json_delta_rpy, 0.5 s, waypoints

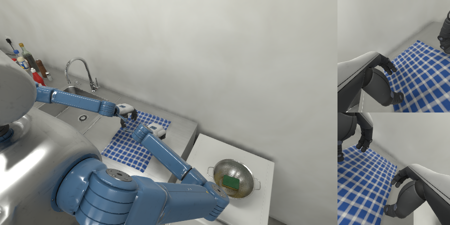R 592 -59 149, 3 1 -100, 100 0 3, 78, tips 21 17 177, 33 116 179, 9 116 178, -14 57 94, -30 56 85. L 648 159 151, 3 -1 -100, -100 0 -3, 78, tips 21 -17 177, 34 -116 178, 9 -116 178, -14 -57 94, -31 -55 85. Camera -10 -437 1149, 63 29 -72, 45 -89 3

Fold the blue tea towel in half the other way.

{"right": {"position": {"x": 40.4, "y": 11.7, "z": -8.0}, "rotation": {"roll": 0.2, "pitch": -0.5, "yaw": -0.1}, "thumb": {"thumb_x": 0.1, "thumb_y": -0.3, "thumb_z": 0.0}, "index": {"index_x": 0.0, "index_y": 0.2, "index_z": 0.0}, "middle": {"middle_x": 0.0, "middle_y": 0.1, "middle_z": 0.0}, "ring": {"ring_x": -0.1, "ring_y": -0.7, "ring_z": -0.1}, "little": {"little_x": 0.3, "little_y": -0.5, "little_z": -0.3}}, "left": {"position": {"x": -36.0, "y": 48.1, "z": -15.2}, "rotation": {"roll": 0.2, "pitch": 0.6, "yaw": 0.0}, "thumb": {"thumb_x": 0.1, "thumb_y": -0.2, "thumb_z": 0.0}, "index": {"index_x": 0.0, "index_y": 0.2, "index_z": 0.0}, "middle": {"middle_x": -0.1, "middle_y": 0.7, "middle_z": 0.0}, "ring": {"ring_x": 0.0, "ring_y": 0.0, "ring_z": 0.1}, "little": {"little_x": 0.3, "little_y": -0.1, "little_z": 0.0}}}
